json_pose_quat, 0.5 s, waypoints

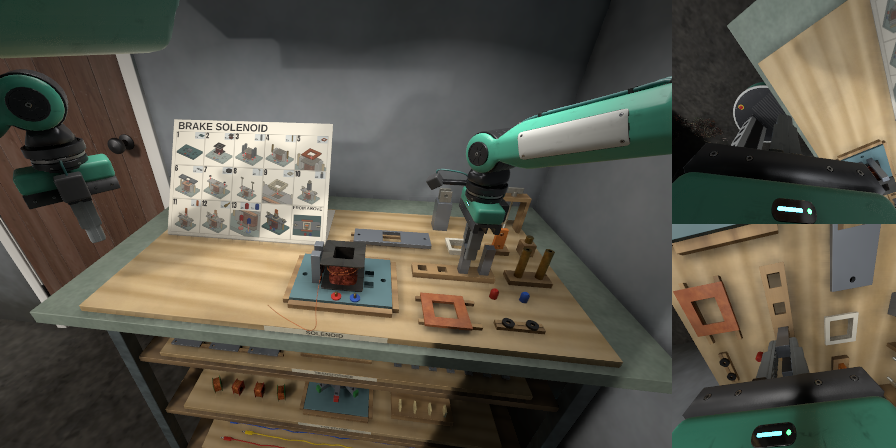R 443 -483 83, 0 0 -100, 99 -15 0, 17. L 377 193 177, 1 0 -100, 64 -77 1, 0. Base. Camera -66 -195 448, 86 -2 -50, -3 -100 0
{"right": {"position": [0.443, -0.483, 0.083], "rotation": [0.001, -0.758, -0.652, 0.003], "gripper": 0.017}, "left": {"position": [0.377, 0.193, 0.177], "rotation": [0.003, 0.941, 0.338, 0.002], "gripper": 0.000}, "base": [0.000, 0.000, 0.000]}

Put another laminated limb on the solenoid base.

{"right": {"position": [0.442, -0.443, 0.139], "rotation": [0.000, -0.760, -0.650, 0.000], "gripper": 0.000}, "left": {"position": [0.377, 0.194, 0.177], "rotation": [0.006, 0.941, 0.339, -0.001]}}
